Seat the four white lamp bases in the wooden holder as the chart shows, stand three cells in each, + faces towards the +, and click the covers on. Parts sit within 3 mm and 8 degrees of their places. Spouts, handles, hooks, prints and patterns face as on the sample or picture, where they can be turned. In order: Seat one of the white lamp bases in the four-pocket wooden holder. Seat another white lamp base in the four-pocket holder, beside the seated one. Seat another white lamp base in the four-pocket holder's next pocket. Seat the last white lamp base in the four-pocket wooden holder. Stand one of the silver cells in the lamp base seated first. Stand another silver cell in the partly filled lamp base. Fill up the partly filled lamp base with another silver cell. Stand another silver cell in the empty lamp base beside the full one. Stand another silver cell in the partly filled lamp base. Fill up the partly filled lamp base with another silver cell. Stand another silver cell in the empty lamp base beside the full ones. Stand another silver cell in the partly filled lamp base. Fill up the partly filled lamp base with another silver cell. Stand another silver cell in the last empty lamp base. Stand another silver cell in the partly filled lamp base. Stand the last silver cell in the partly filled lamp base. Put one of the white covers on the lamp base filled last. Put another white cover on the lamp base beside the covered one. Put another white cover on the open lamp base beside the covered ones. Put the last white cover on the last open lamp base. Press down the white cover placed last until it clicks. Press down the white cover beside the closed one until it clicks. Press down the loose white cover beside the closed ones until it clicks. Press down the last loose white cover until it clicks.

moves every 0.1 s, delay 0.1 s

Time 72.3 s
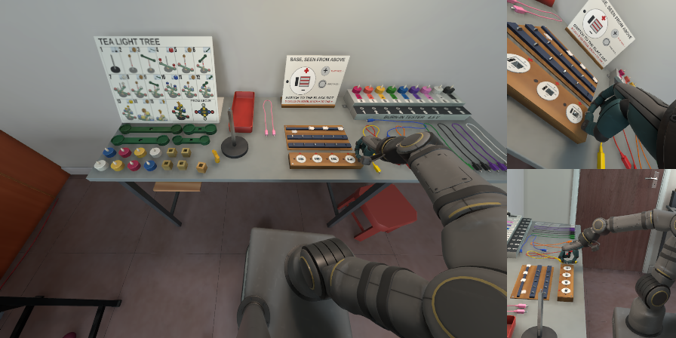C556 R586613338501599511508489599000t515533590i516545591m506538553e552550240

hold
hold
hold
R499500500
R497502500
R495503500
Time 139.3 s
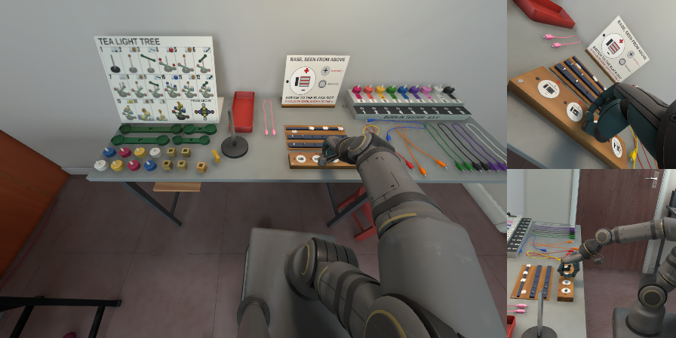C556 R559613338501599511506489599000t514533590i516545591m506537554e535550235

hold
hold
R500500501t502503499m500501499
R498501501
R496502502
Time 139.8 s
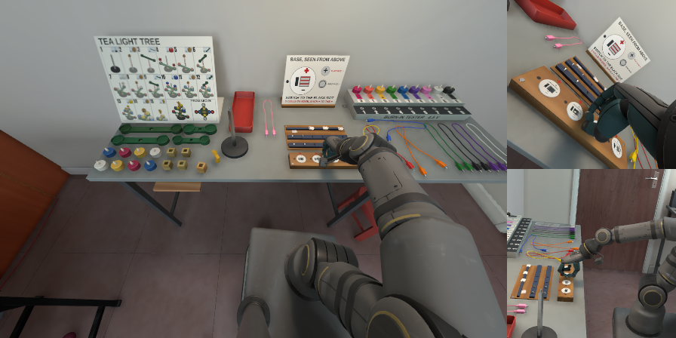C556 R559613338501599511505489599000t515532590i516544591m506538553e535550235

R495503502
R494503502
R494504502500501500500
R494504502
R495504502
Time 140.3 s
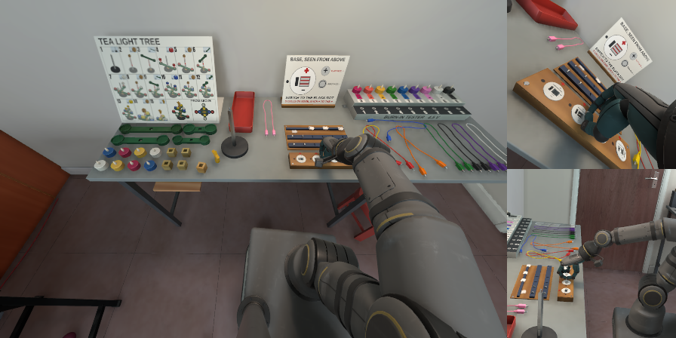C556 R557614338501599511506489599000t515532590i516544591m506538553e535550235

R496504502
R498504501
hold
R500502500
R501502500
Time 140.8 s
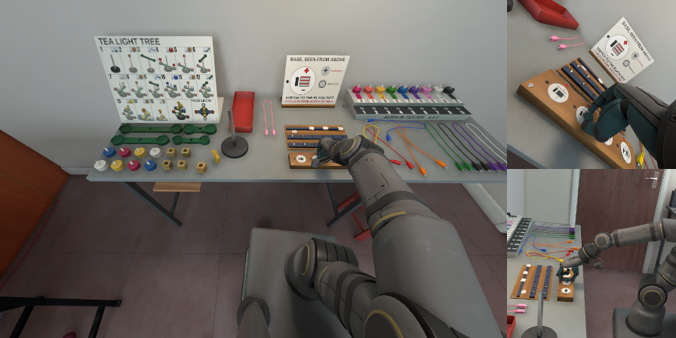C556 R555616339501599511506489599000t515532590i516544591m506538553e535550235

R501502501
R501502501
hold
R500501501t500504498
hold
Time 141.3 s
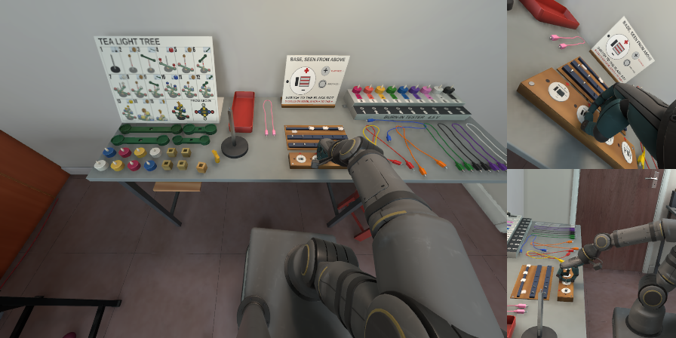C556 R555616339501599511506489599000t515532590i516544591m506538553e535550236

hold
hold
hold
hold
Rt500502499i500498499
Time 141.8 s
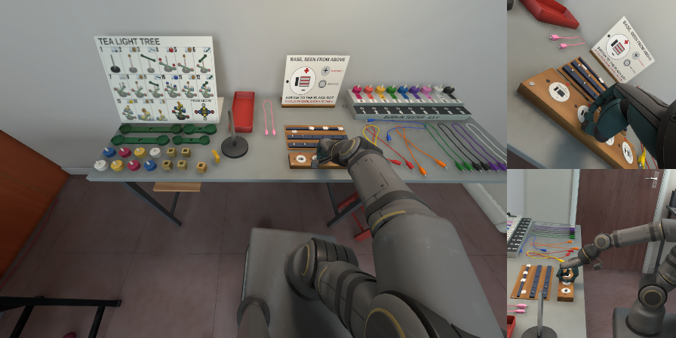C556 R555617339501599511506489599000t515532590i516544591m506538553e535550236

Rt500499500i500501500
hold
Rt500498500i500502500
Rt500497500i500502500
Rt500497500i499503500
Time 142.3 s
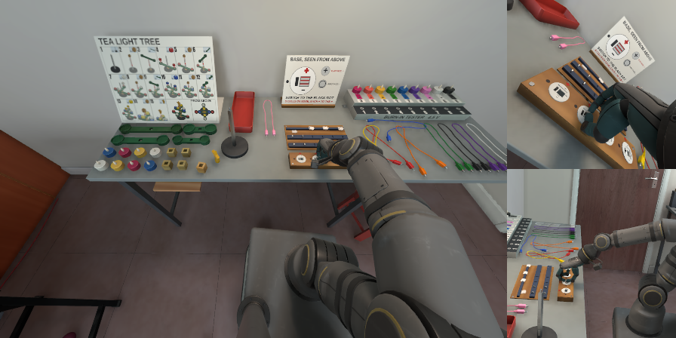C556 R555617339501599511506489599000t515531590i516546591m506538553e535550236

Rt500497500
Ri500501500
R501499500
R501497500t500498501
R501496500
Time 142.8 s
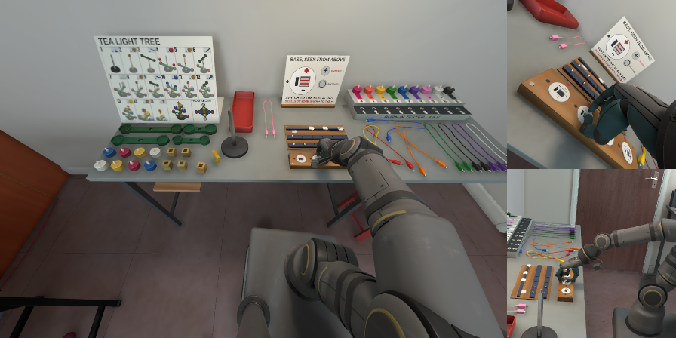C556 R555616339501599511506489599003t515528589i515548591m506538553e535550236

Rt500500501i500501500m500499502e510501496
R500498501t500502500i500502500m500500505e519501494
Rm500500505e526502493
Rt500501500m500500505e528502494
Rm500499504e528503494
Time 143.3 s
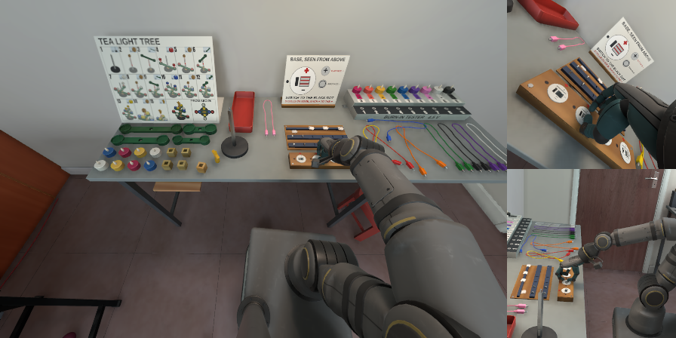C556 R555615339501599511506489599003t515529590i516550591m506538557e539551234

Rm500499504e529504495
R500499501500501500500t500499500i500501500e525504496
R499496503499507500500e509501499
R498493505499515500500
R496495509499525501500
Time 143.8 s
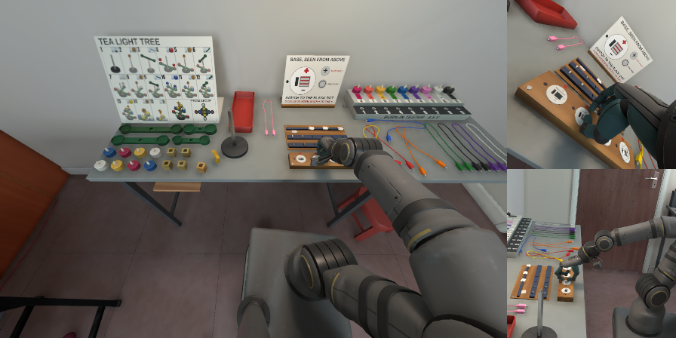C556 R555615339501599511509489599003t515528590i515551591m506536562e549552232

R494498511499533501500
R492501514499538502500
R491502515499541502500
R492502515499542502500e482491537
R492502515499543502500
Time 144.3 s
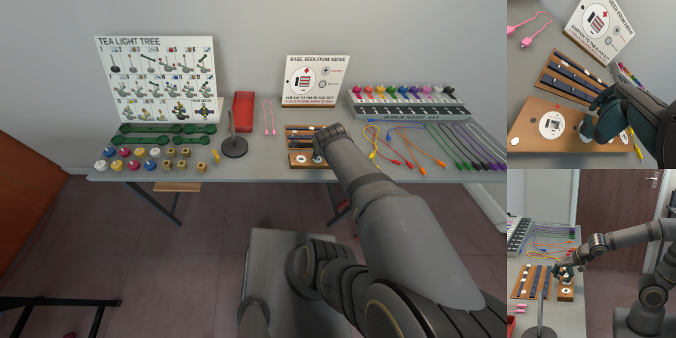C556 R553614343504600508553491585004t515528590i515551591m506536562e536549239

R492501515499543502500
R492501515500543501500
R492501515500543501500
R492501515500542501500
R492501515499541502500
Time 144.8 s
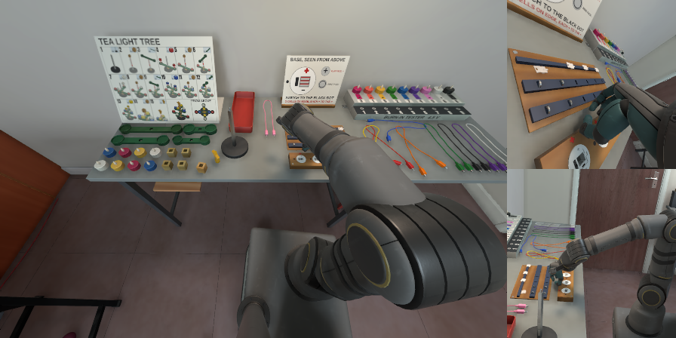C556 R550615349505600503591494542004t515528590i515551591m506536562e536546258

R493502513499538501500
R495502510499531501500
R496501507499523500500
R498500504
R500500502500507500500
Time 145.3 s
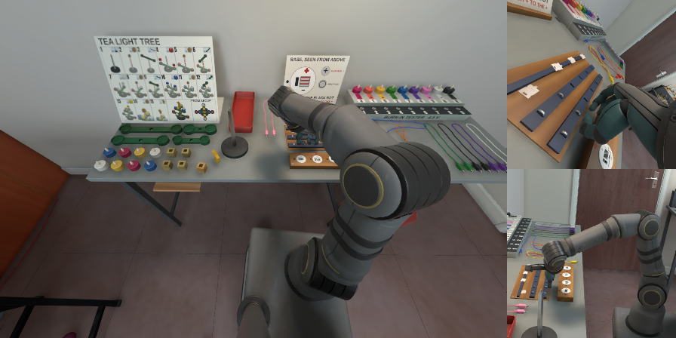C556 R547615353504600500600496499004t515528590i515551591m506536562e542549278

hold
hold
hold
R500501501
R500503503
R500505506
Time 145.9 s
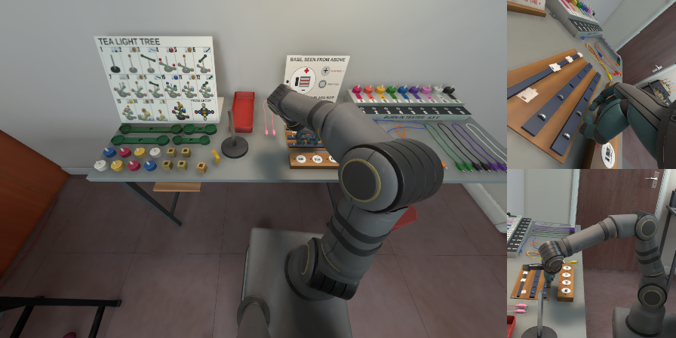C556 R547616354504600500600496495004t515528590i515551591m506536562e543550280

R500507507
R500508507499500501500
R500508504
R500508502
hold
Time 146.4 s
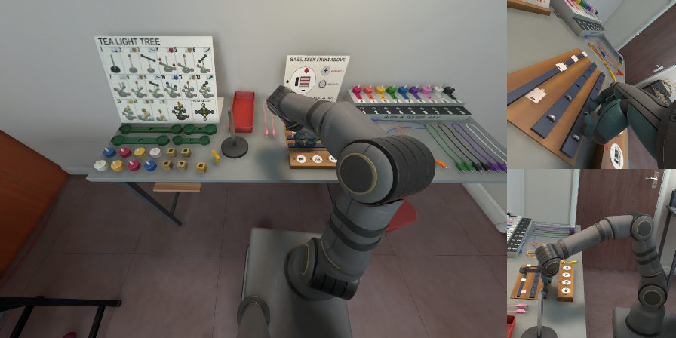C556 R547618356504600499600496495004t515528590i515551591m506536562e543551283

hold
hold
hold
Rt500505500i500495500
hold
Ri500495500
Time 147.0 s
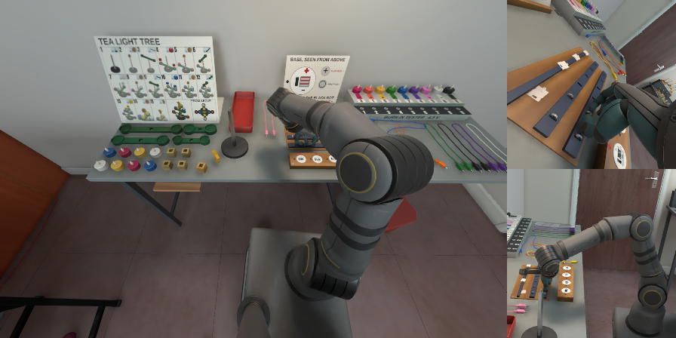C556 R547619356503600499600497495000t515530590i515549592m506536562e543551284

Rt500503500i501495500
Rt500503500
Rt500499499i500499499
Rt500502498i500498498m500500499
Rt500503497i500497497m500500497
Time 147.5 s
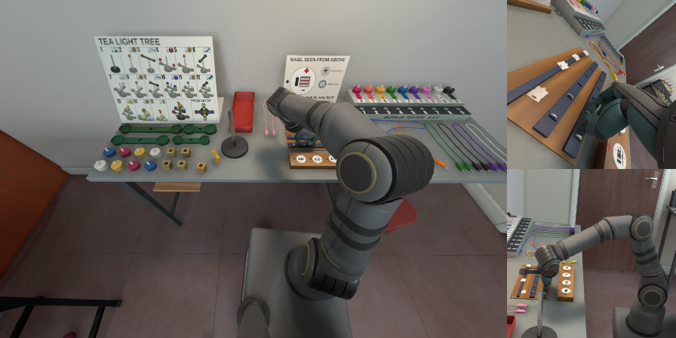C556 R547619356503600499600497495000t515532590i516545592m506536562e543551284

hold
Rt501504498i501496498m500500497
Rt501503499m500500497
hold
Rm500500497
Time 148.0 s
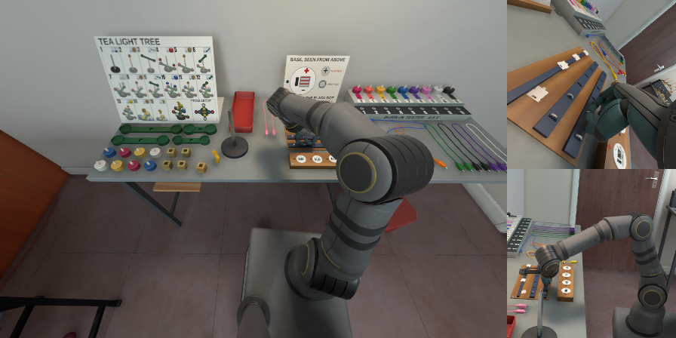C556 R547619356503600499600497495000t515533590i516545591m506537557e543551284

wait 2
R500497501m500500498
R501492500500499500500
R501484499500496500500
R503478497500492501500m500501499
R506480492498481502500
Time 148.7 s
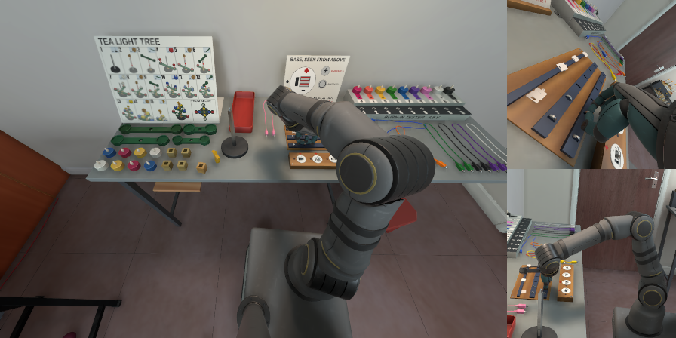C556 R547617356503600499600497496000t515533590i516545591m506537554e543551283

R510486488497470504500
R512492484496462504500
R513496483496458505500
R514499482496457505500
R514500482496457505500
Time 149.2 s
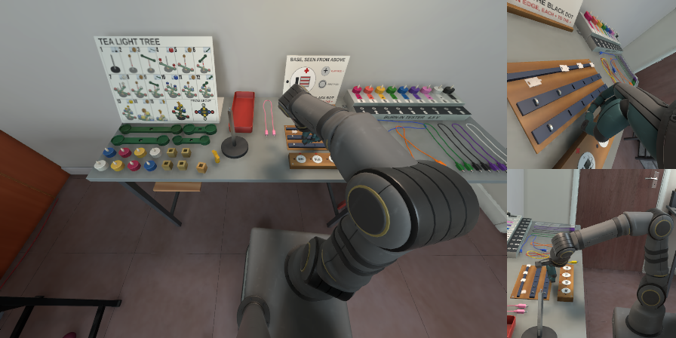C556 R550612351499600496594502533000t515533590i516545591m506538553e539546266

R514500483496457505500
R513499483496456505500
R513499483496456505500
R513500483496456505500
R513500483496457505500
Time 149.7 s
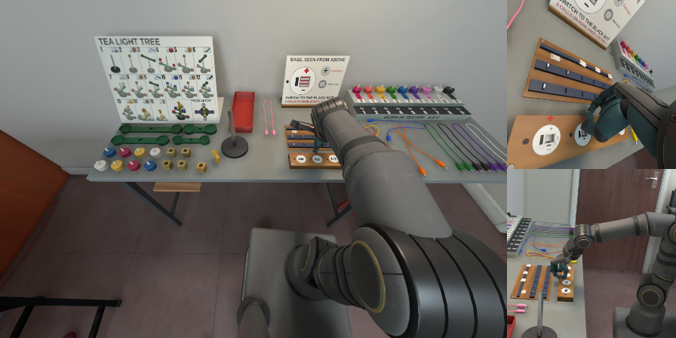C556 R555612344497599489559511580000t515533590i516545591m506538553e535547250

R512500484496459504500
R510500487497466503500
R507500491498475502500
R505500495498484502500
R503500498499492501500
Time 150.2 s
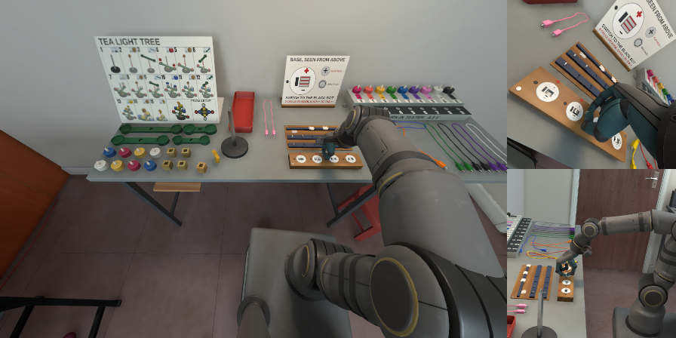C556 R559612338499598483513517598000t515533590i516545591m506538553e539547246

hold
hold
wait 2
R499501500
R497502500
R496503500
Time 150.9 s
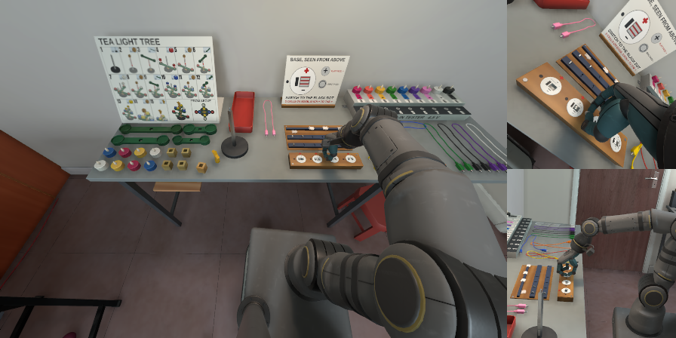C556 R559612337499598482506518598000t515533590i516545591m506538553e540547246

R495504500
R495505500
R494505500
R494505500
R494505500
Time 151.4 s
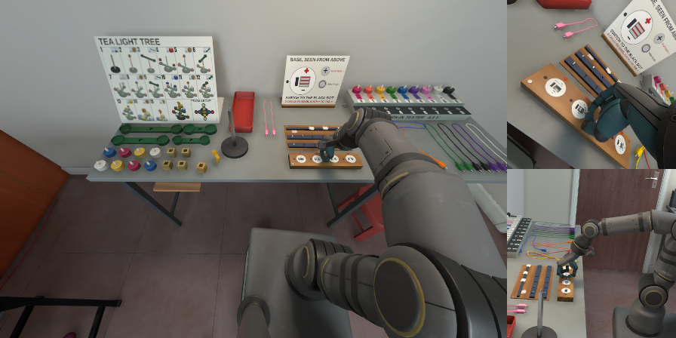C556 R557614337499598482506518598000t515533590i516545591m506538553e539547245

R495505500
R496505501
R498505501
hold
R500502502
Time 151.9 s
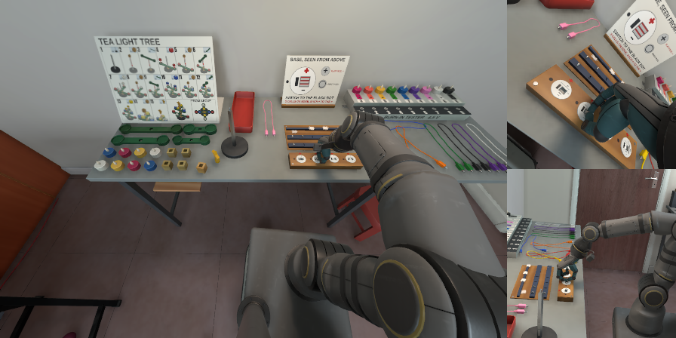C556 R555616337499598482506518598000t515533590i516545591m506538553e539547245

R501501503
R501501503
R501501502504500500500
R500501501509500499500
R500502500513500499500
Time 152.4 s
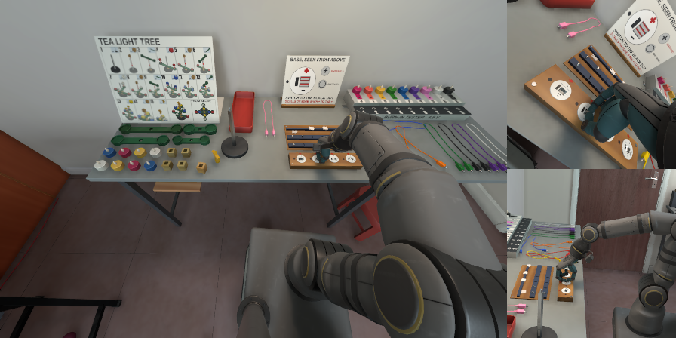C556 R555616337499598483506517598000t515533590i516545591m506538553e539547246

R500502499514500499500
R500502499511500499500
hold
hold
hold
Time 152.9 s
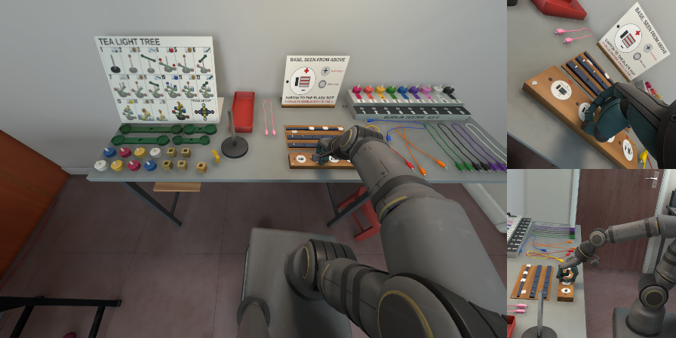C556 R555617338500600498506502600000t515533590i516544591m506538553e539549239

hold
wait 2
R501500501i500497499
Rt500501500i500499500
Rt500499500i500501500
Rt500498500
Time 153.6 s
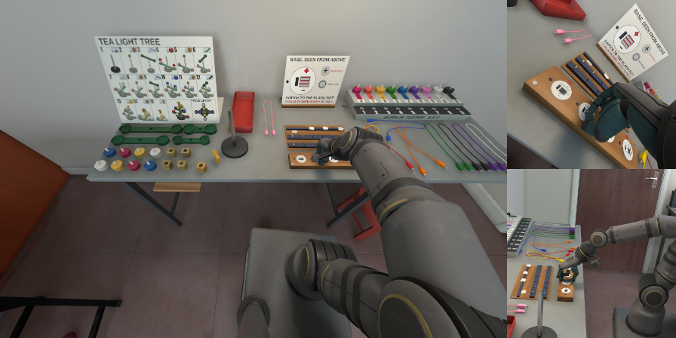C556 R555617338501600499506501600000t515533590i516545591m506538553e539549239

Rt500498500i500502500
Rt500497500i500503500
Ri500503500
Rt500498500i500503500
Rt500498500
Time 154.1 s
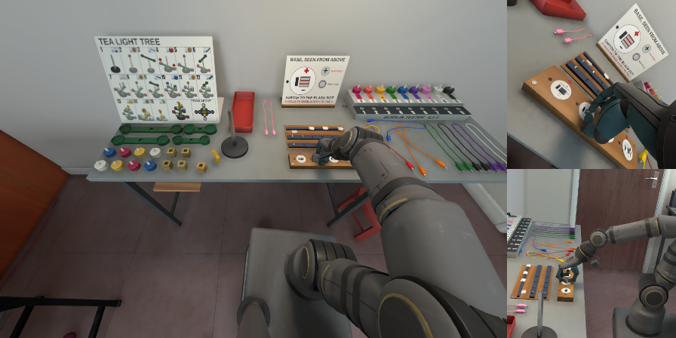C556 R555617338501600499506501600000t515530590i516547591m506538553e539549239

R500498501
R500495501i499503501
R500492501497500501500
R501491500494500501500t500501501m500499504
R500494495m500500505
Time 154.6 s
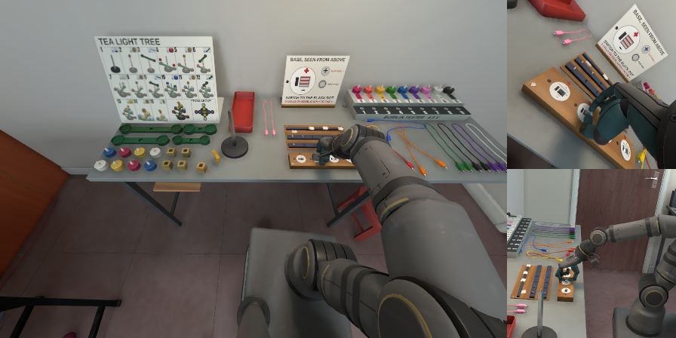C556 R555615338500600497506503600003t515528590i515550591m506538553e539549239

R500497491m500500505
R499501491m499500505
R500504494m499499504
R500506498m500500503
R501507500
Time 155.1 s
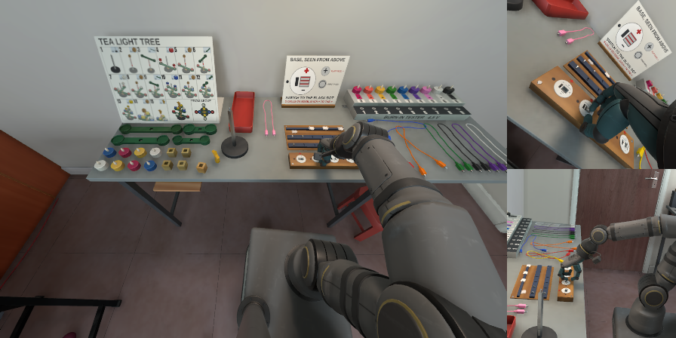C556 R555615335500600494506506600002t515529590i515550591m505536561e538549238

R501507500m500500501
R500506500
R500504500
hold
Ri500500501
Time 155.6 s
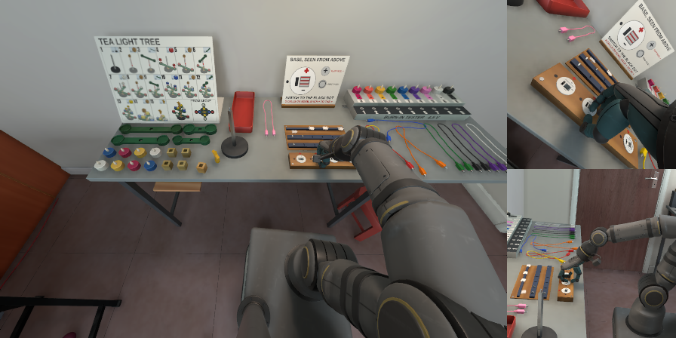C556 R555617335500600494506506600002t515529590i515550591m505536562e538549238

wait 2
R500499501i499501501
R500497501499501500500t500499500i499502501
R499493504500506500500i499503501
R498491509500513499500
R496493515501523498500i500501500
R495496521501532498500i500499500
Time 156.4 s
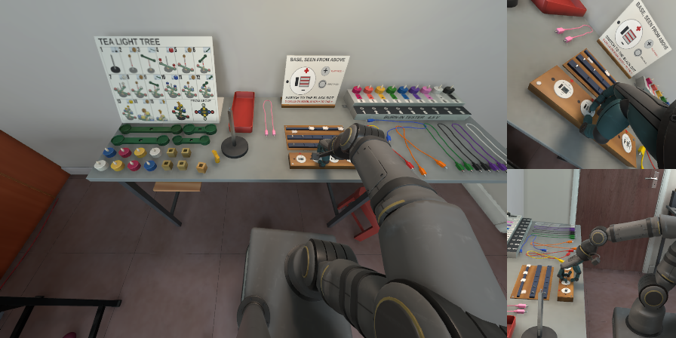C556 R555615336500600494511506599004t515528591i515552592m505536562e537549238

R493499525502538498500
R493501527502541498500
R492501528503542498500
R492502528503543498500
R491502528503543497500
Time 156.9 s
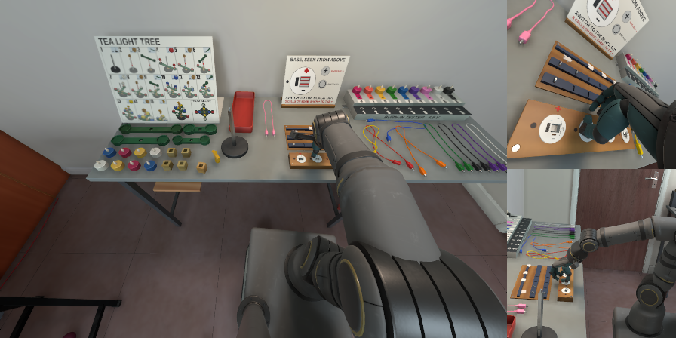C556 R552615345500600495556504583004t515528591i515551592m505536562e531547249

R491501529504543497500
R492499529504543497500
R492499529504543497500
R493499528504542497500
R493501526503540497500
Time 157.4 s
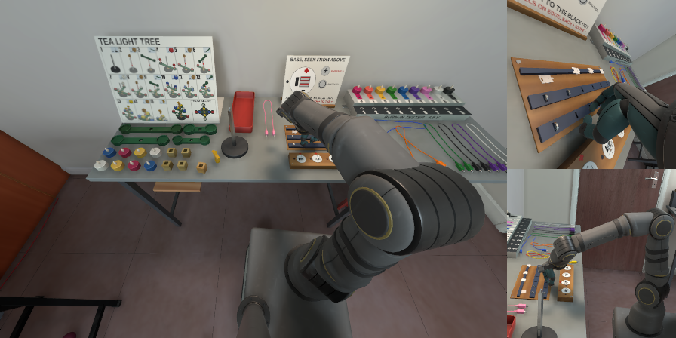C556 R549615356501600497592500538004t515528591i515551592m505536562e543547271

R495502521502533497500
R496502515501524498500
R498502508501514498500
hold
hold
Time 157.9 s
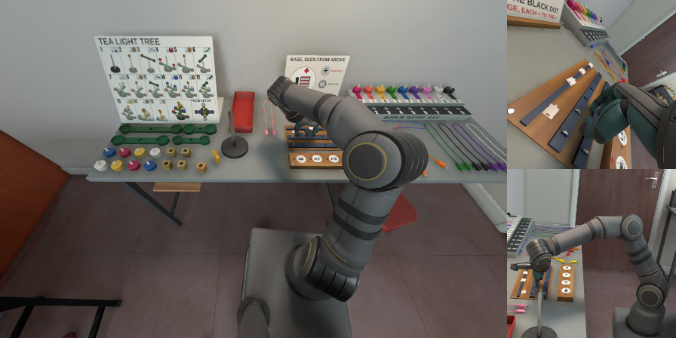C556 R547615363503600499600497497004t515528591i515551592m505536562e549555291

hold
hold
R500502503500500501500
R500504506
R501507507
R501508507
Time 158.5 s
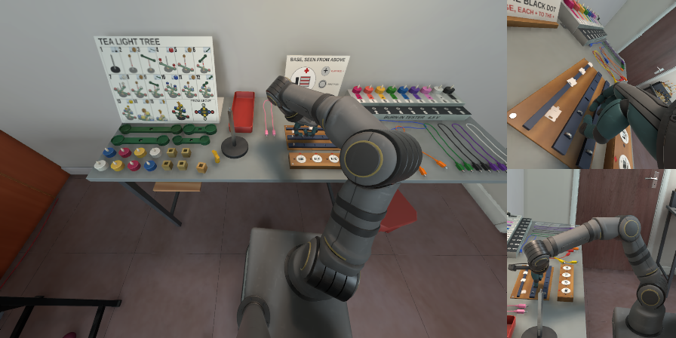C556 R547616364504600500600496495004t515528591i515551592m505536562e549556292

R501508505
R500507503
R500505501
hold
R501501500
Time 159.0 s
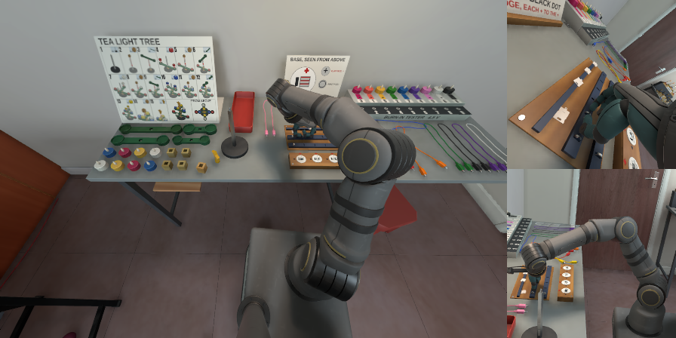C556 R547619366503600500600497495004t515528591i515551592m505536562e550558294

hold
Rt500504500i501495500
hold
Rt500504500i501495500
Rt500503500i501495500
Rt500503500i500495500
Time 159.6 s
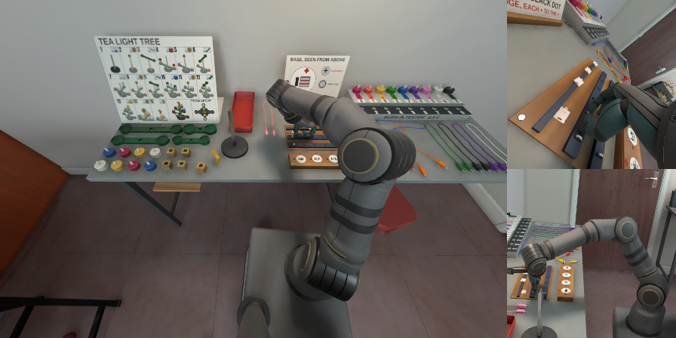C556 R547619366503600500600497495000t515531591i516547592m505536562e550558295

Rt500499499i500499499
Rt500502498i500498498m500500499
Rt501504497i501497497m500500497
hold
Rt500504498i500496498m500500497
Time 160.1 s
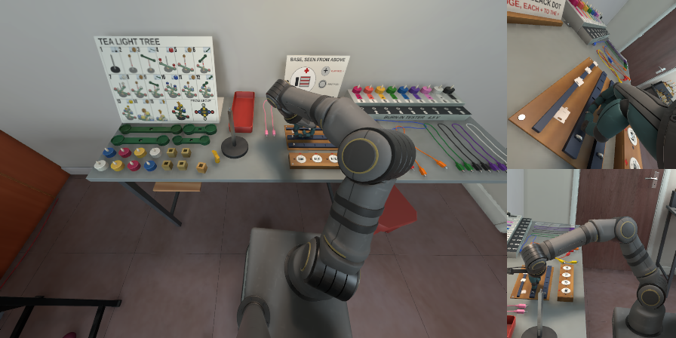C556 R547619366503600500600497495000t515532590i516544591m505536561e550558295

Rm500500497
hold
Ri501496498m500500497
hold
hold
